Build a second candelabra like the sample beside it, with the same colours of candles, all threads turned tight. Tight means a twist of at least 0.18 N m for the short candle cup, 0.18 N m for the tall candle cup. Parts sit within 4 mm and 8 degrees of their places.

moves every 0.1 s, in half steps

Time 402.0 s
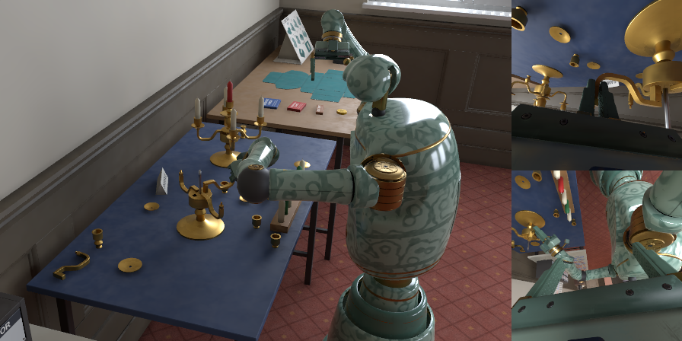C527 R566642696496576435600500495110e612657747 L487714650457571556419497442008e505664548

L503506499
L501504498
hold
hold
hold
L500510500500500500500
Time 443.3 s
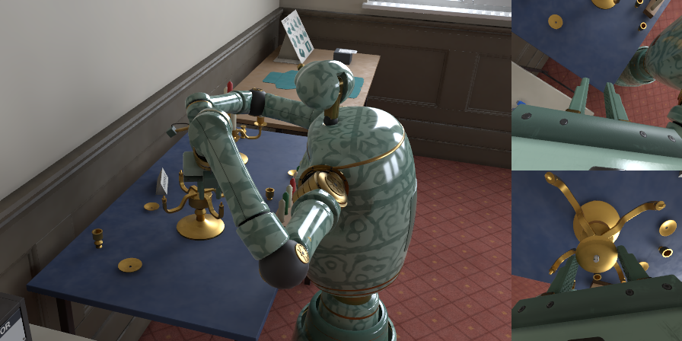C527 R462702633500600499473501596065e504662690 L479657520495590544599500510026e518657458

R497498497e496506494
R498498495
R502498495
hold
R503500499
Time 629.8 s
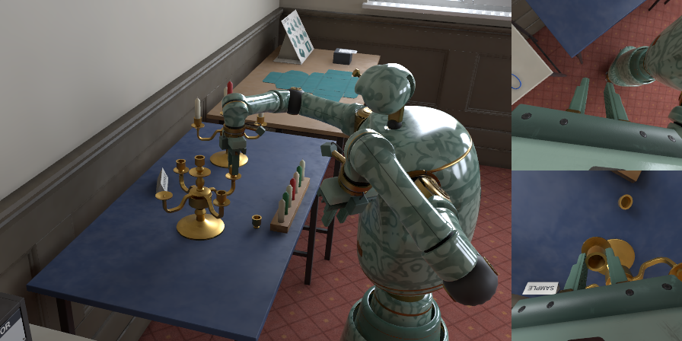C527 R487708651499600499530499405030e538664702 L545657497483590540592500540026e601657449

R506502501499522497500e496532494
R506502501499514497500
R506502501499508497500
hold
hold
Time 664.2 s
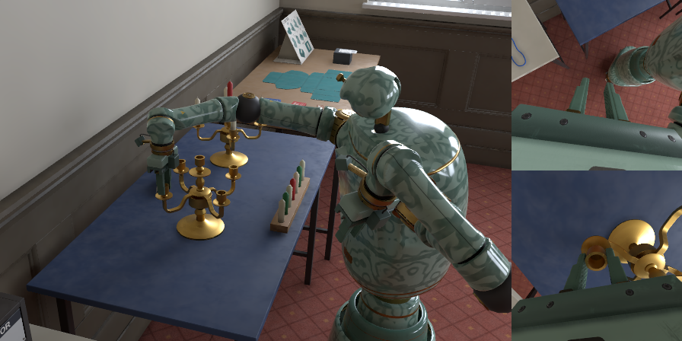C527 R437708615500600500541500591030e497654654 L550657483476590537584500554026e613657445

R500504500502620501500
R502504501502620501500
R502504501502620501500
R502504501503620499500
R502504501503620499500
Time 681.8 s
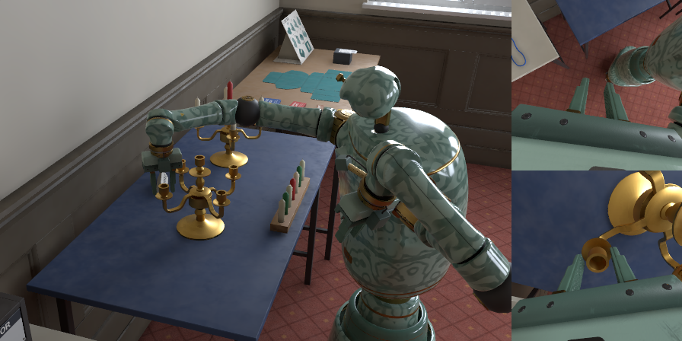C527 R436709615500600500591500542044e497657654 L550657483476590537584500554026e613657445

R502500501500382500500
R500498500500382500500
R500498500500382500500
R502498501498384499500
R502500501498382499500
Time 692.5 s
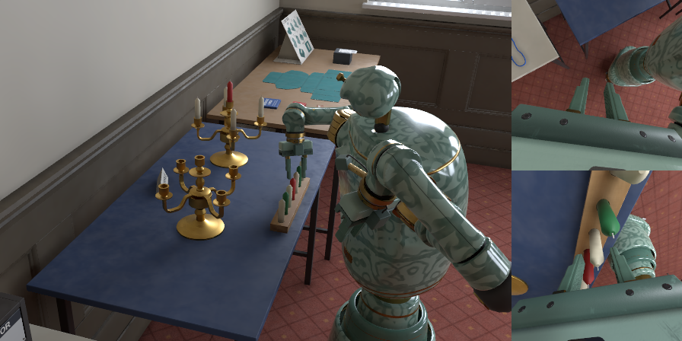C527 R542731684506596473597500523043e610679707 L550657483476590537584500554026e613656445

R501532498
R500516500
hold
hold
R500500500500500500470
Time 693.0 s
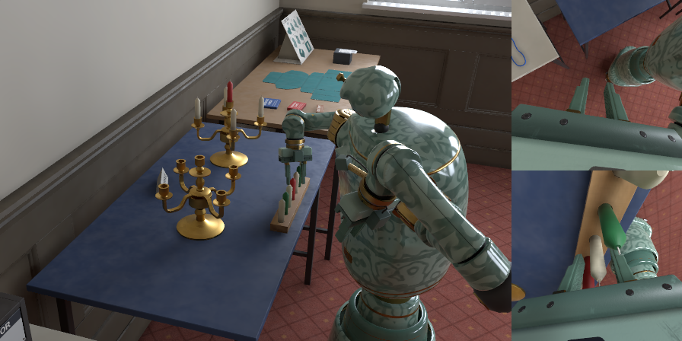C527 R542735684506596473597500523043e610680707 L550657483476590537584500554026e613656445

R502500501
hold
hold
hold
R500498500500500500492
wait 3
R500474500e502496501
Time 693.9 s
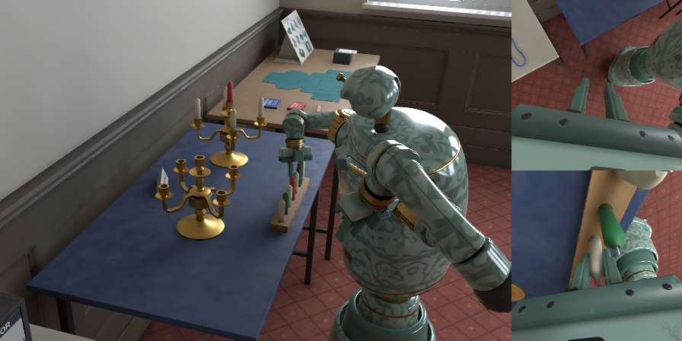C527 R542735684506596473597500523020e610680707 L550657483476590537584500554026e613656445

R500448500e501490503
R501434498e500486504
R501430498
R500422500
R496414498
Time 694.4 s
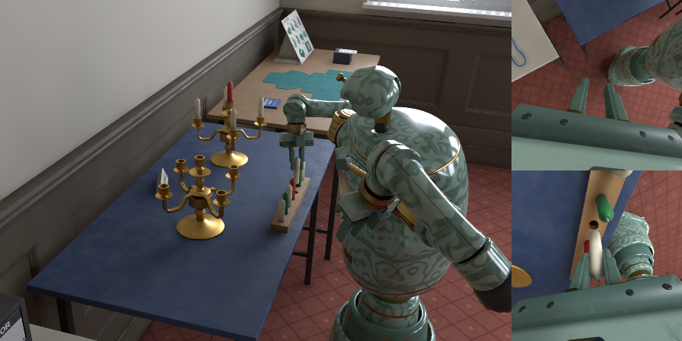C527 R542719684506596474597500523020e610675708 L550657483476590537584500554026e613656445

R485410489498498499500e462476520
R465414475498494499500
R435432453498490499500
R412450436498488499500
R399458428500486500500
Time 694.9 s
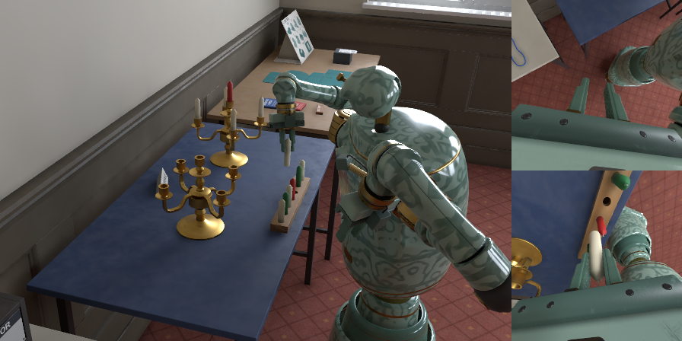C527 R530699675508596473596500529020e588669717 L550657483476590537584500554026e613656445

R398460425499486502500e337476510
R398460425499486502500
R396460425499486502500
R398460425497486501500
R400462429497486501500
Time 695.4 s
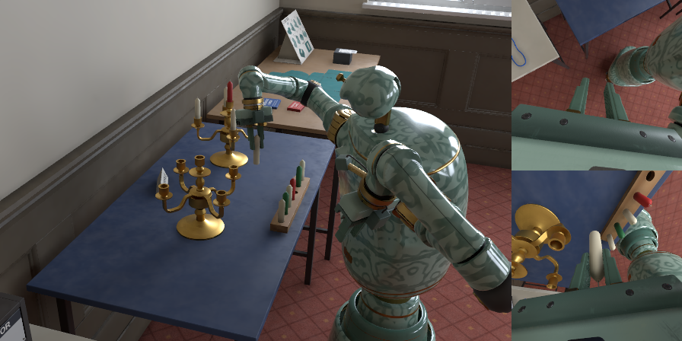C527 R504689656512596474591499541020e549660714 L550657483476590537584500554026e613657445

R417468441499488502500
R437476454499492502500
R467486476
R488494492499498502500
hold
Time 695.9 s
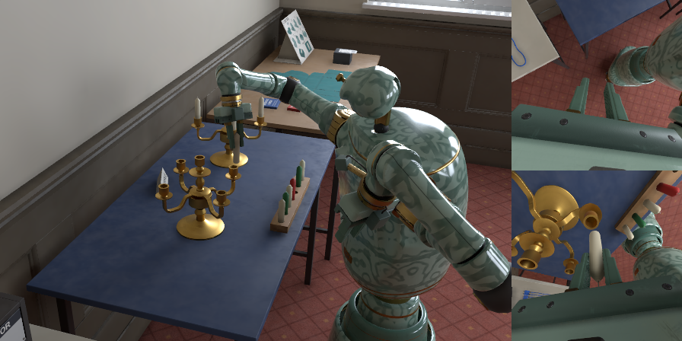C527 R490684647513596475588500547020e533656706 L550657483476590537584500554026e613657445

hold
R494512508
R491524516501500503500
R491526516
R495518511
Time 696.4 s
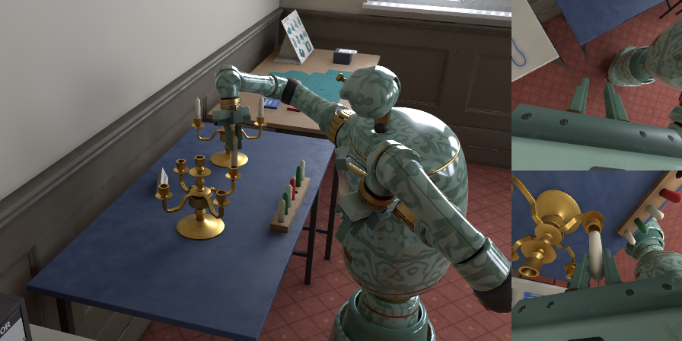C527 R488688649512596475588501547020e534657707 L550657483476590537584500554026e613657445

R498512505
R499510502
R500508500
R500508500
hold
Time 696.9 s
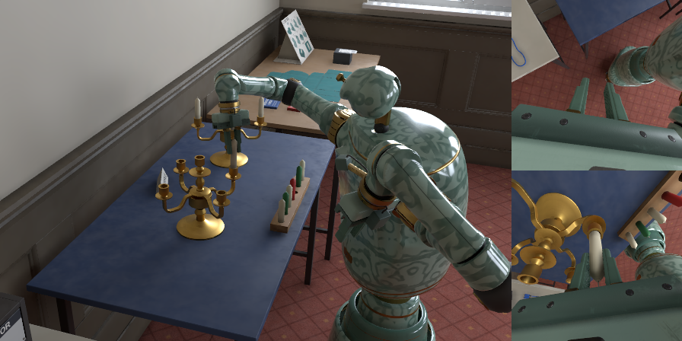C527 R488691650512596475588501547020e535658708 L550657483476590537584500554026e613657445

hold
hold
R502508501
R500518500
R500520500
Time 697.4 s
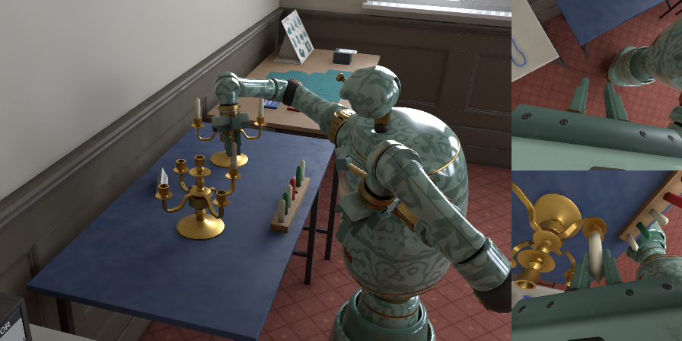C527 R488694650512596475588501547020e535658708 L550657483476590537584500554026e613657445

R500514500
hold
hold
hold
R500500500500500500518
hold
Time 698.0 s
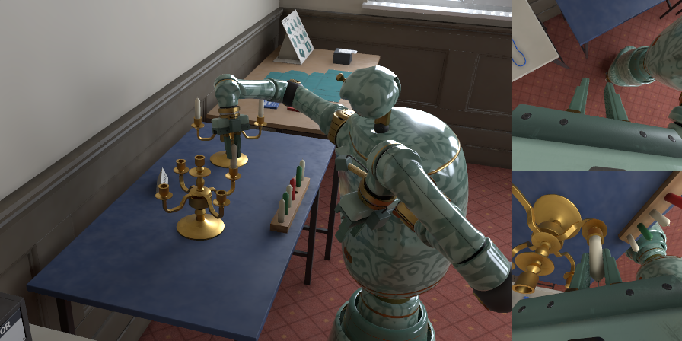C527 R488695650512596475588501547031e535659708 L550657483476590537584500554026e613657445

hold
hold
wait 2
R502468501
R503436499500500500505
R506418496500496500500
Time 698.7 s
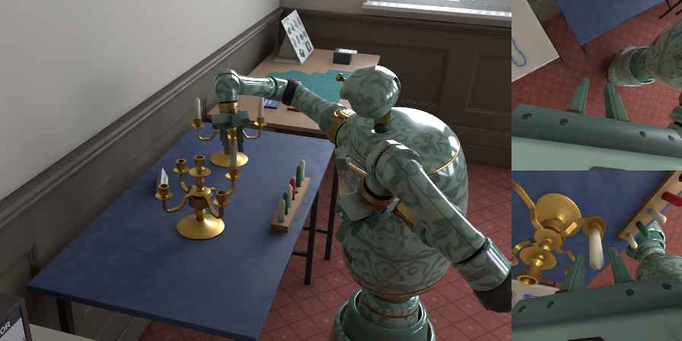C527 R488689650512596475588501547039e534657707 L550657483476590537584500554026e613657445

R515424491497488497500e486470487 Le499500502
R538448473493466492500e486476487
R564480456490442489500e484488491
R578508448490430489500e482496487
R583524447492428490500e480500486
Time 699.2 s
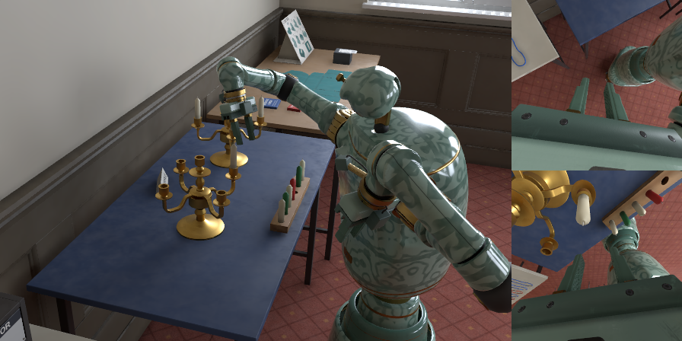C527 R499679642527594477566500575043e530653704 L550657483476590537584500554026e613657445

R585544453493426490500e477504483
R583564461497426492500
R579586472498426495500
R573600485499428497500
R564612500498432499500
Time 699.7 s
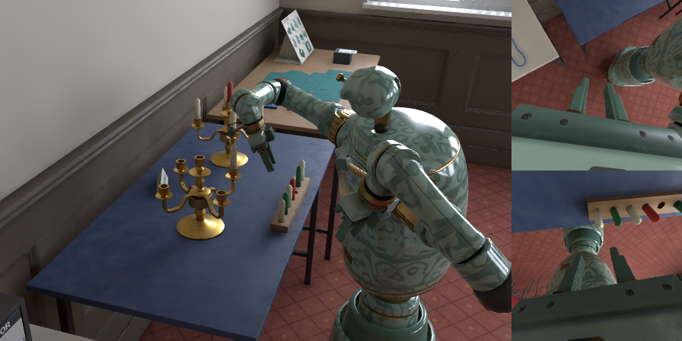C527 R520697633541591498505500600043e524656700 L550657483476590537584500554026e613657445

R554612511497440501500
R541596516498452504500
R527570514498468504500
R514538508499484502500
R505514504
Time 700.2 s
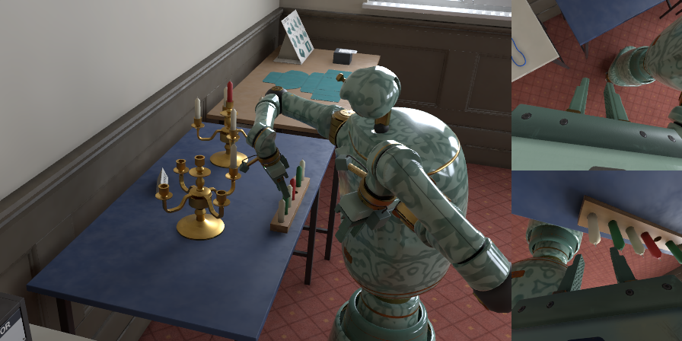C527 R529718636537592512468500595043e523663699 L550657483476590537584500554026e613657445

hold
R500498500500500500500
hold
R500504500
R502526501499500502500
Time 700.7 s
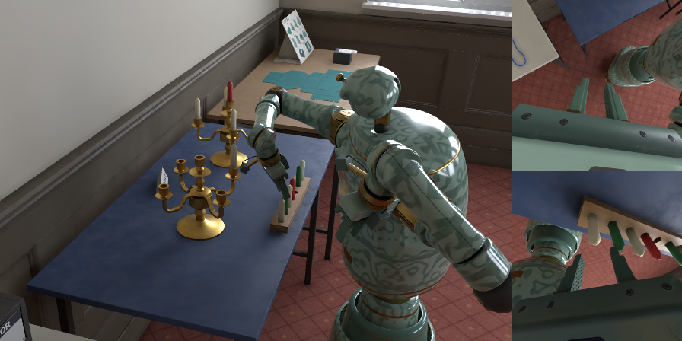C527 R529719636537592513468500595043e523663699 L550657483476590537584500554026e613657445

R502548501497500501500
R503562499
R500560500
R500548500e495512496
R502534501
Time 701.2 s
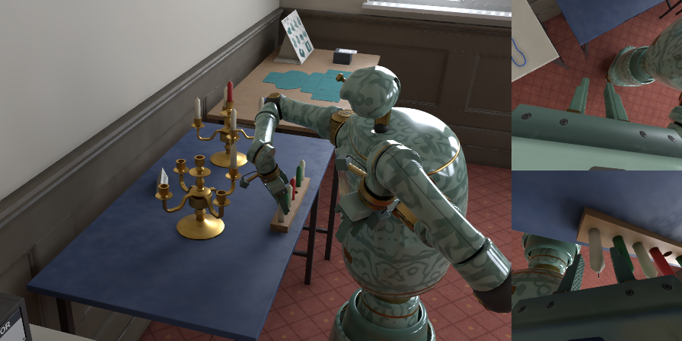C527 R529733636537592512468501595043e522668699 L550657483476590537584500554026e613657445

R500518500
hold
hold
R502498501500500500470
hold
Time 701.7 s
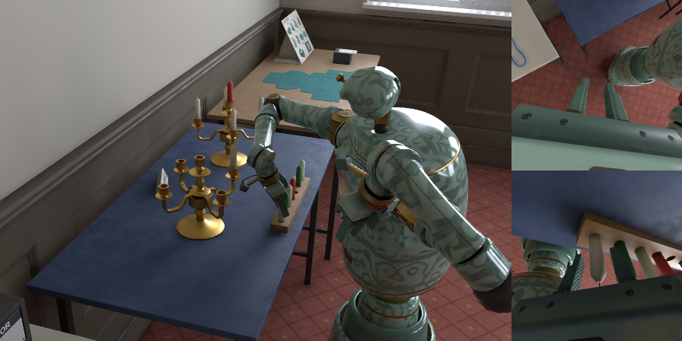C527 R529735636537592512468501595041e522669698 L550657483476590537584500554026e613657445

hold
hold
hold
R501498498500500500492
hold
R500500500
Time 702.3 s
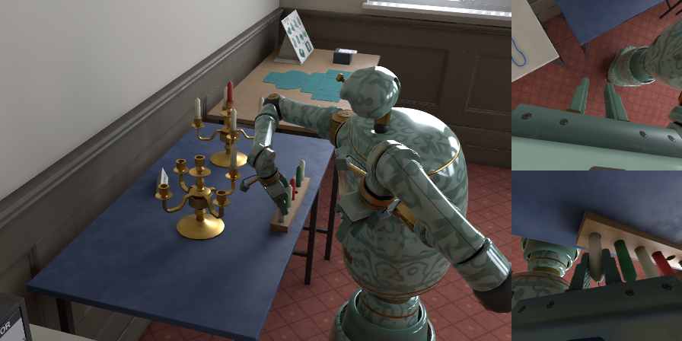C527 R529735636537592512468501595020e522669698 L550657483476590537584500554026e613657445

hold
hold
hold
R500472500
R500446500
R502432501
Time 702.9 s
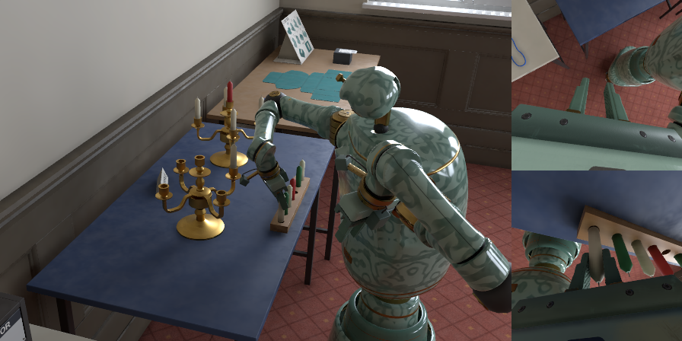C527 R529728636537592512468501595020e522667699 L550657483476590537584500554026e613657445

R502428501500500500500
R500420500
R496410498
R482408487
R460414473503500499500
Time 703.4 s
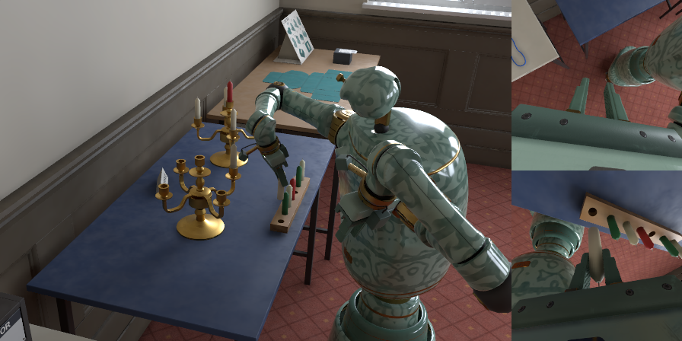C527 R527706634536592511468501595020e522659699 L550657483476590537584500554026e613657445

R431428454
R407442438
R395450431
R393452432
R394450434
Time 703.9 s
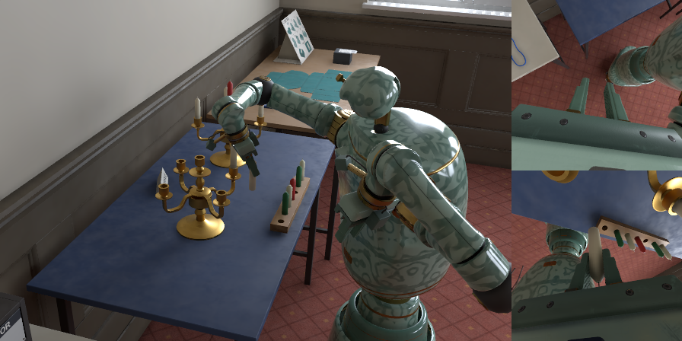C527 R502691618538592512468500595020e509648681 L550657483476590537584500554026e613657445

R396452438499502502500
R414460448
R434470461
R463484481
hold
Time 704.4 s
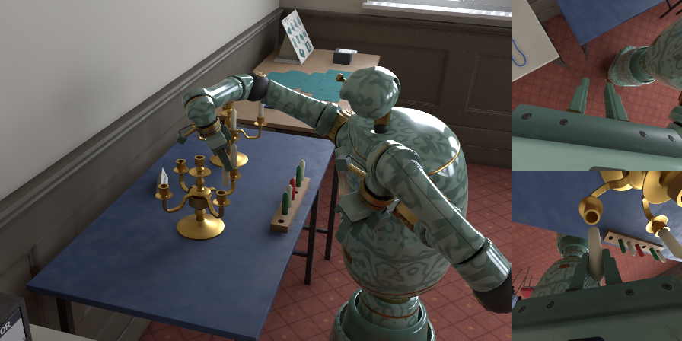C527 R485684609537592512468501595020e503639663 L550657483476590537584500554026e613657445

R497500501
hold
R498502499
R490518498
R484532497498500499500
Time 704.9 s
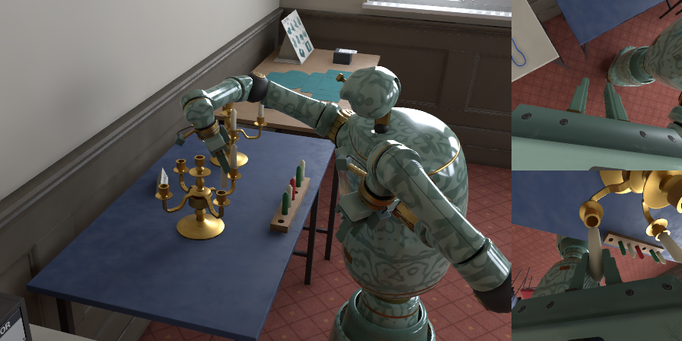C527 R483686608537592512468501595020e502640662 L550657483476590537584500554026e613657445

R486530496
R495518498
R498512499
R500510500
hold
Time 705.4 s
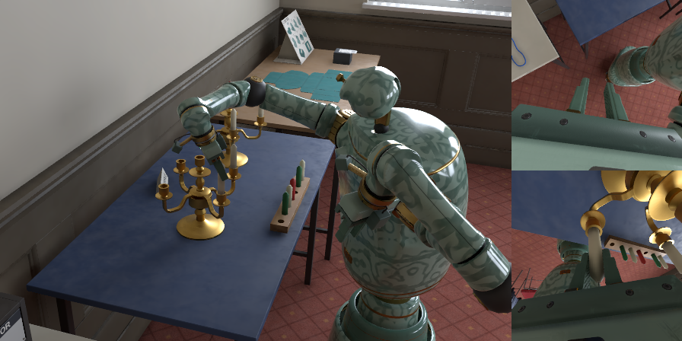C527 R482691608537592511468501595020e501643661 L550657483476590537584500554026e613657445

hold
hold
R500510500
R500518500
R500520500
R500512500
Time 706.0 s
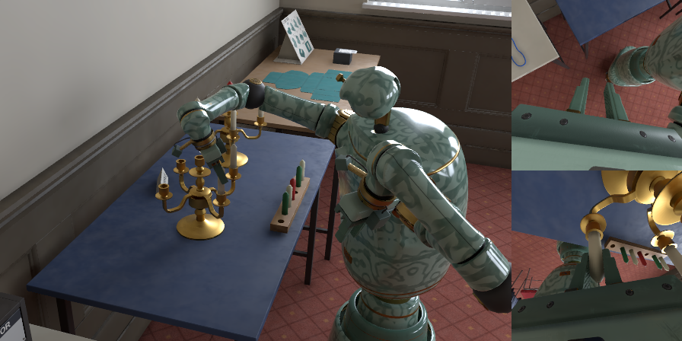C527 R482694608538592511469501595020e501645662 L550657483476590537584500554026e613657445

R500506500
hold
hold
R500500500499500502518
hold
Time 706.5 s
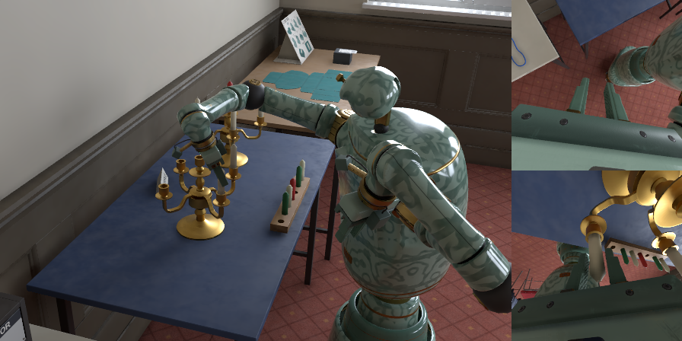C527 R482695608537592511468501595038e501646662 L550657483476590537584500554026e613657445

hold
hold
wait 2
R502468501
R504438502500500500505
R511422509500502500500
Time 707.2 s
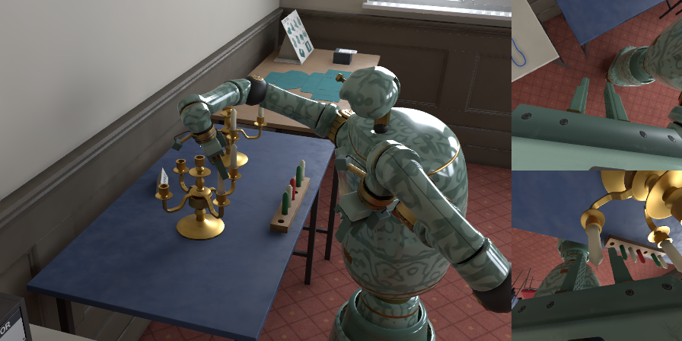C527 R482687608537592511469502595043e502642662 L550657483476590537584500554026e613657445

R522432523502506501500
R544468553502514501500
R566504578501520503500
R578526594500524504500
R581530598500526504500
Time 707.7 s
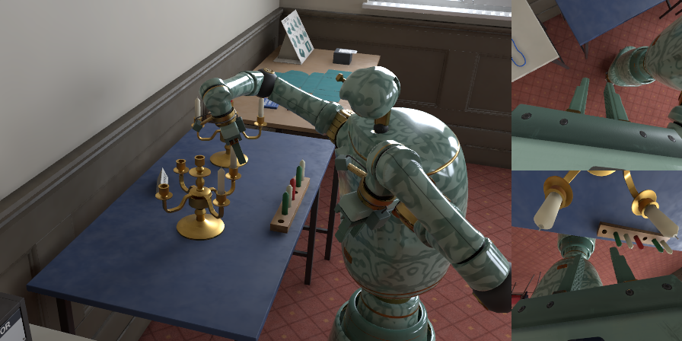C527 R496684625535594505484500599043e510642681 L550657483476590537584500554026e613657445

R579532597501526503500
R577534596501528503500
R576538598501530503500
R574538599500530504500
R571540600500530504500
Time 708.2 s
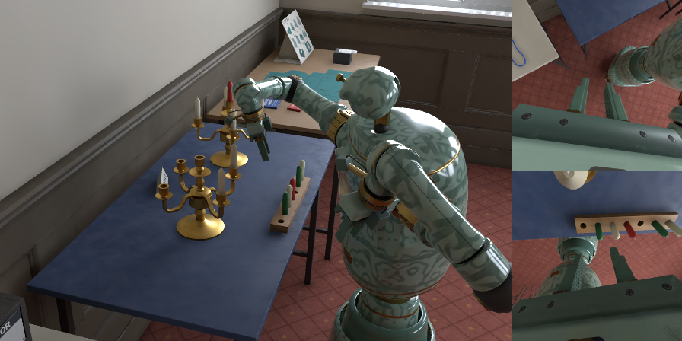C527 R516693650531595496509501600043e535655708 L550657483476590537584500554026e613657445

R570540602502530505500
R569542601503532503500
R567544600502534505500
R564546601502534505500e664530510 Le501500498
R562546605505534504500e665508495
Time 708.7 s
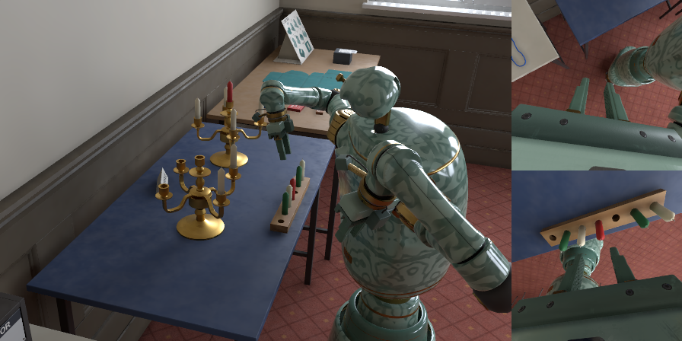C527 R533705676524596488538501592043e575669718 L550657483476590537584500554026e613657445

R559546608506534505500e654500479
R557546607506534507500e636504467
R555546606506534505500e614508461
R553546605506534505500
R544540588506528505500
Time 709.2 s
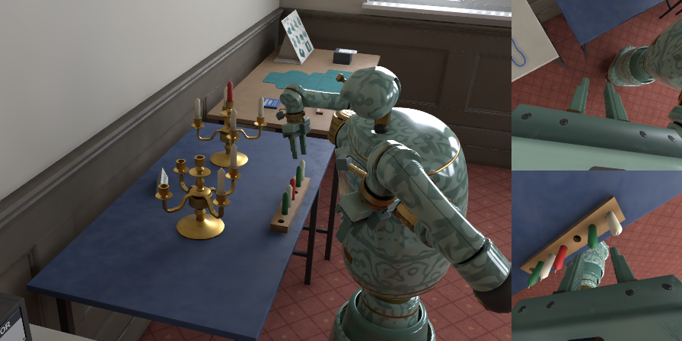C527 R547717702516598486564501577043e608671710 L550657483476590537584500554026e613657445

R531528567505520502500
R518514539504510502500
hold
R501500503
hold
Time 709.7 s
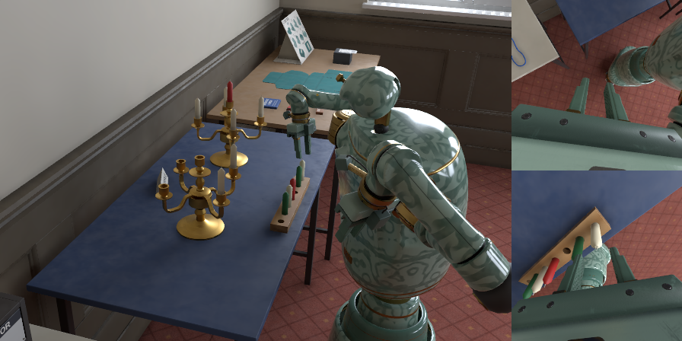C527 R550719709513598487569500572043e614671707 L550657483476590537584500554026e613657445

R502500501
hold
R500514500500502500500
R499538502e499526497
R500556504
R501562503e502518496
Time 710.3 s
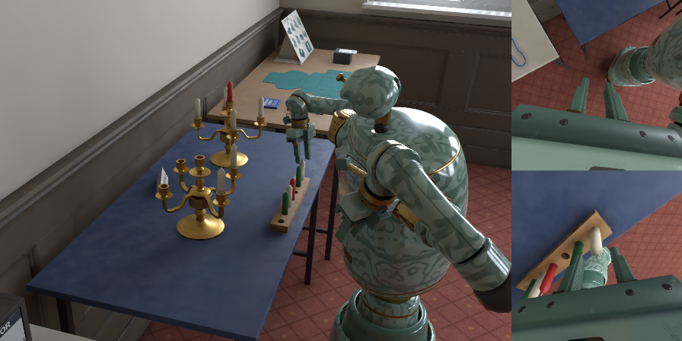C527 R550726709513598486570501572043e614675706 L550657483476590537584500554026e613656445

R500554500e501508498
R500542500e503502499
R500524500
R500510500
hold
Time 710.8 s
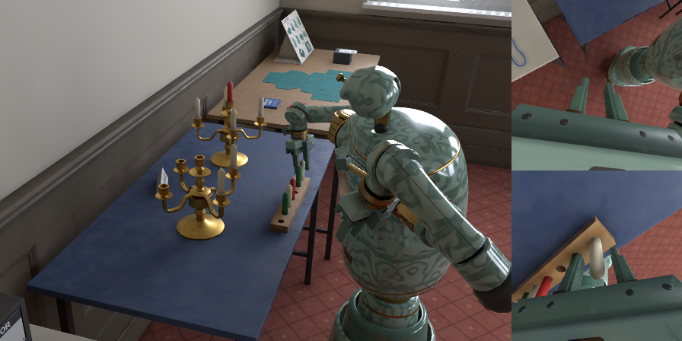C527 R550736709513598486570500572043e614676706 L550657483476590537584500554026e613657445

hold
R500498500500500500470
hold
R502500501
hold
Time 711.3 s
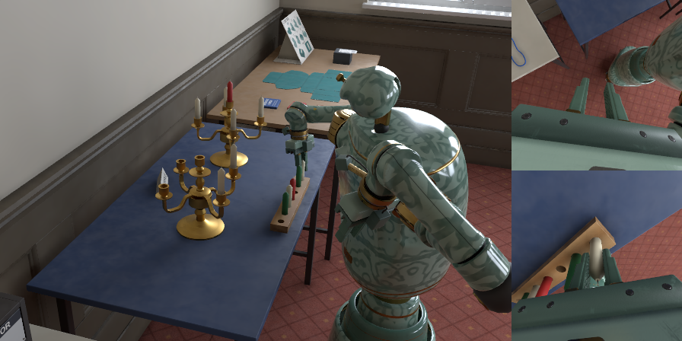C527 R550736709513598486570500572020e614676706 L550657483476590537584500554026e613657445

hold
R500500500500500500492
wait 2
R500474500
R500450500
R503436499
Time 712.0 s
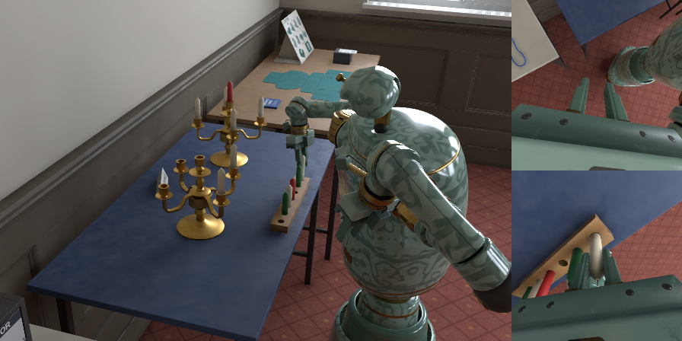C527 R550729709513598487570501572020e614674706 L550657483476590537584500554026e613657445

R503432499
R500424500e498466504
R496418498e493466506
R482420487e481468513
R461428474e456472524
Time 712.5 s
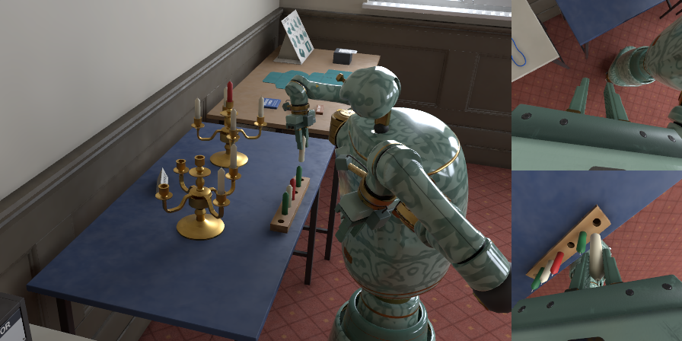C527 R548709708513598487570500572020e613665708 L550657483476590537584500554026e613657445

R430460455e424494536
R404490439e398516542
R392504429e377522539
R392502429500502500500e370516529
R391496431e366506519
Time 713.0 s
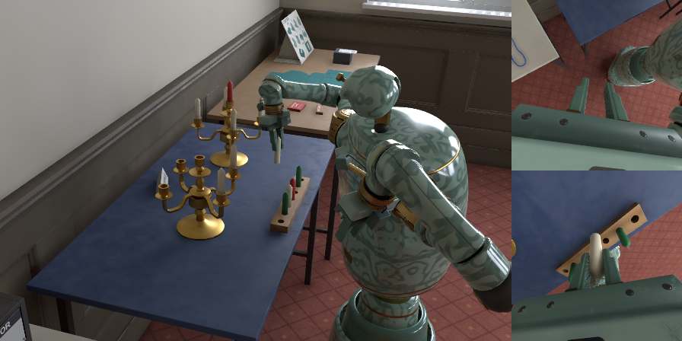C527 R523706692514598487570499571020e587666717 L550657483476590537584500554026e613656445

R390490433e365500507
R388484432
R389480435
R388474436499502502500
R389470439
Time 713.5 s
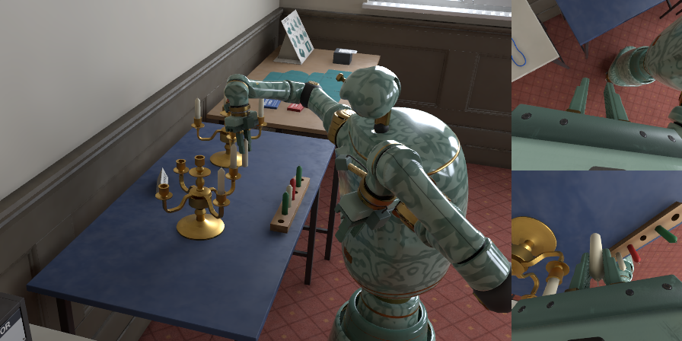C527 R494701675515598486570500571020e552662715 L550657483476590537584500554026e613657445

R388466443
R389462445
R388458447
R387456449499502502500e404462426
R388456452
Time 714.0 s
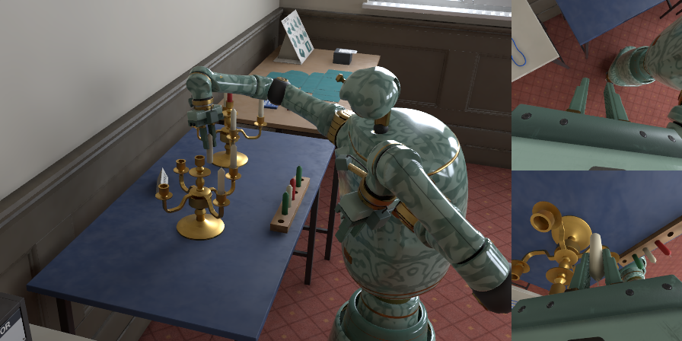C527 R465691662515598485571500571020e524655699 L550657483476590537584500554026e613657445

R393456456
R411462464
R435472475
R464484488
R486494498501502503500
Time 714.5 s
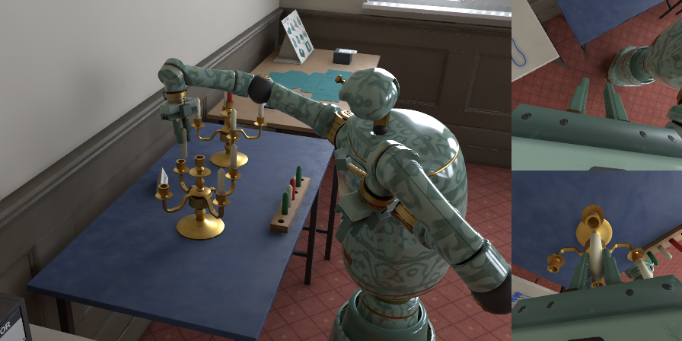C527 R448684654514598485571500570020e508647679 L550657483476590537584500554026e612657445

hold
hold
R493510510
R487522518
R486526520499500502500
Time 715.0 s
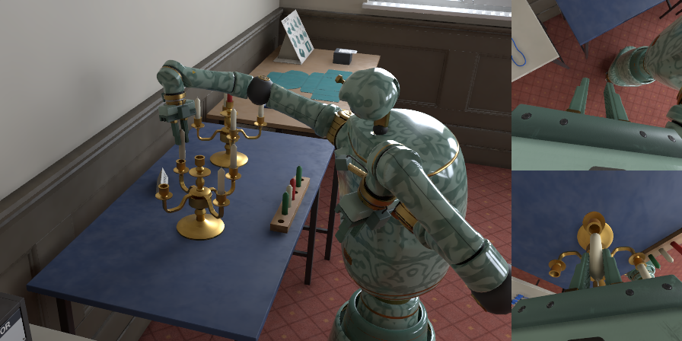C527 R446687657514598485571501570020e508648679 L550657483476590537584500554026e612657445

R491520516
R496512509
R499510502502500501500
R500510500
R500508500
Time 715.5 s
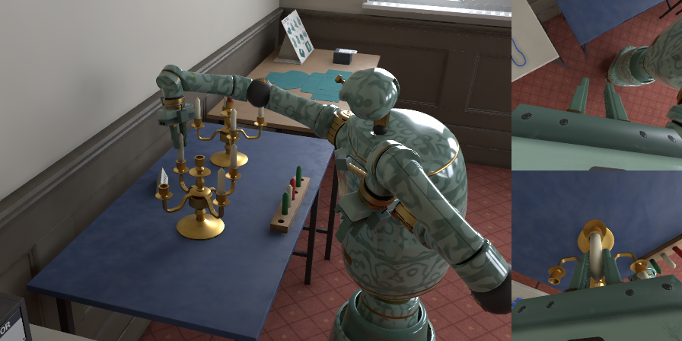C527 R445691658513598486571501570020e507650679 L550657483476590537584500554026e612657445

hold
R502500501
hold
hold
R500508500
